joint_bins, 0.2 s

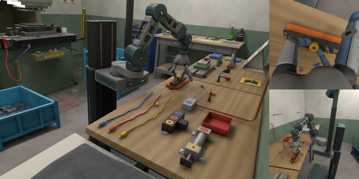R joints 10 -86 18 110 0 52 2, 314 322 64, 0 0 -100, 28 96 0, 33, tips 0 -27 156, 123 0 139, 0 25 156, -122 0 139. Torso joints 577. Base. Camera 1023 -812 492, -66 65 -39, 68 73 5

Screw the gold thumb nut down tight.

128 128 128 128 128 128 128 72 128 126 128 128 128 128 128 131 128 128 128 128 128 128 128 128
